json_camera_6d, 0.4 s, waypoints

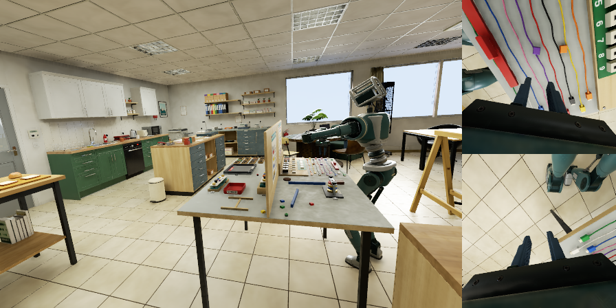R 1127 -69 2011, 7 98 19, -65 19 -74, 32. L 836 -1 1866, 7 98 19, -63 -11 77, 32. Base. Camera 492, -7 -98 -19
{"right": {"position": [1.127, -0.069, 2.011], "rotation": [0.761, 0.069, -0.646, -0.646, 0.187, -0.740], "gripper": 0.032}, "left": {"position": [0.836, -0.001, 1.866], "rotation": [-0.775, 0.170, -0.609, -0.629, -0.105, 0.771], "gripper": 0.032}, "base": [0.000, 0.000, 0.000]}

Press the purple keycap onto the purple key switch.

{"right": {"position": [1.128, -0.069, 2.011], "rotation": [0.761, 0.072, -0.645, -0.646, 0.185, -0.741], "gripper": 0.032}, "left": {"position": [0.837, -0.002, 1.866], "rotation": [-0.775, 0.168, -0.609, -0.629, -0.106, 0.771], "gripper": 0.032}, "base": [-0.001, 0.023, 0.074]}
